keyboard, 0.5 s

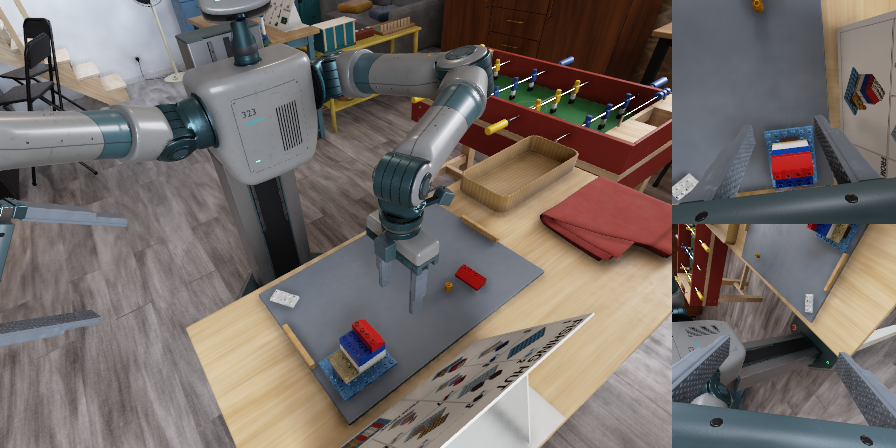R -347 346 342, 35 67 65, -39 74 -55, 128. L 66 583 462, 0 100 -1, 58 -1 -82, 72. Camera 732, -6 65 75, 100 10 0

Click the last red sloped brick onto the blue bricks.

L> d113 f27 w81 q2 z3
